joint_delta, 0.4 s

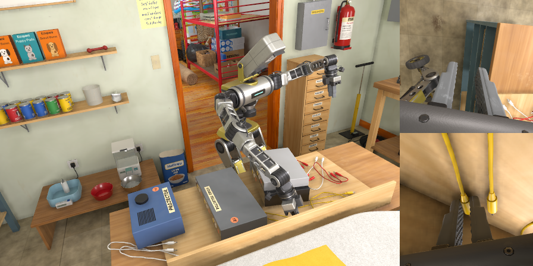R joints 84 34 -117 35 -58 43 140, 666 -391 28, 45 8 -89, -49 86 -17, 11. L joints 100 87 -73 118 -84 107 -86, 344 398 269, 16 5 -99, 88 -46 12, 24. Torso joints 393. Base. Camera 1090 -1134 897, -72 51 -47, 62 78 -10

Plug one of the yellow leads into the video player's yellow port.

R515508493519493502512489 B500500500
